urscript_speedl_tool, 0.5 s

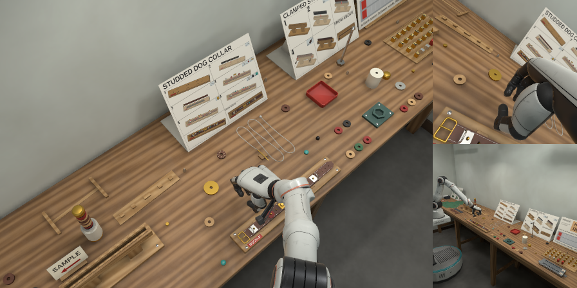R 101 1279 582, -8 100 2, -64 -7 77, 9, tips 25 45 154, 25 89 157, 9 61 105, -14 57 94, -30 55 85. Base. Camera 1361, 0 85 53, 100 0 0

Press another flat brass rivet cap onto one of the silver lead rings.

speedl(in_tool([0.213, 0.125, 0.023, 0.00, 0.10, 0.00]), a=5)
rq_move(239)
set_thumb([0.000, 0.000, 0.000])
set_index([0.000, 0.000, 0.000])
set_middle([0.000, 0.000, 0.000])
set_ring([0.000, 0.000, 0.000])
set_little([0.000, 0.000, 0.000])
set_base([0.000, 0.000, 0.000])
